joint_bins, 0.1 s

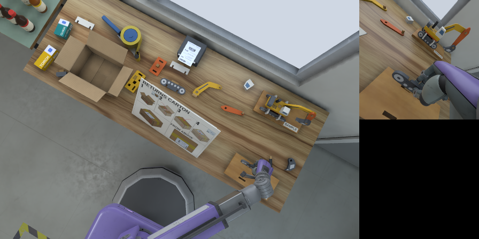R joints 38 79 91 14 -57 -37, 565 -340 89, -20 0 -98, 97 -11 -20, 5, tips 16 39 121, 24 59 122, 6 59 123, -8 29 68, -17 31 59. Torso joints 694. Base. Camera 487 42 1416, 10 4 -99, 45 -89 1

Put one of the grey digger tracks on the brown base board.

129 124 120 135 140 124 0 128 128 128 128 128 128 128 128 128 128 128 128 128 128 128 128 128 128 128
